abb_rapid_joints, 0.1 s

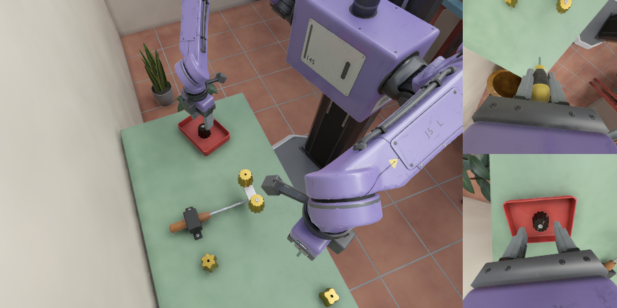R joints 136 26 35 108 -36 -65 55, 477 -160 79, 0 0 -100, -21 98 0, 54. L joints 157 15 2 78 14 -96 128, 536 340 296, -2 1 -100, -99 -17 1, 28. Torso joints 675. Base. Camera 713 376 823, -27 -43 -86, -81 58 -3
T_ROB_R: MoveAbsJ [135.7,26.4,34.5,108.0,-35.7,-64.6,54.5], vmax, fine, tool0;
T_ROB_R: g_MoveTo 54.4;
T_ROB_L: MoveAbsJ [157.3,15.3,1.8,77.8,13.8,-96.4,127.5], vmax, fine, tool0;
T_ROB_L: g_MoveTo 28.3;
Set_torso [675.2];
Set_base [0.0,0.0,0.0];

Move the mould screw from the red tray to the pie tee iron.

T_ROB_R: MoveAbsJ [135.1,25.6,34.1,108.0,-36.8,-63.2,55.3], vmax, fine, tool0;
T_ROB_R: g_MoveTo 22.4;
T_ROB_L: MoveAbsJ [157.3,15.3,1.8,77.7,13.8,-96.5,127.5], vmax, fine, tool0;
T_ROB_L: g_MoveTo 0.0;
